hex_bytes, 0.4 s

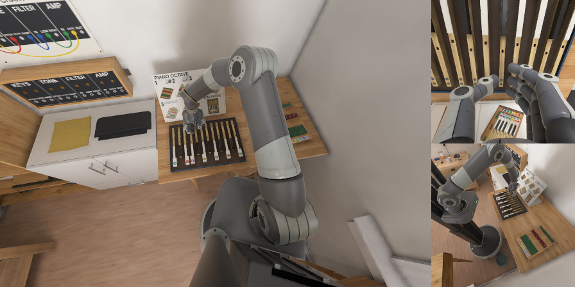R -131 848 526, -5 100 -1, -99 -5 -15, 16, tips 0 -20 176, 30 18 178, 0 19 178, -30 19 178. Base. Camera 919, 0 90 44, 100 0 0

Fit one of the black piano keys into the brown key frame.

8187E883680B80C7FAE4D800800800800800800800800800800800800800800800
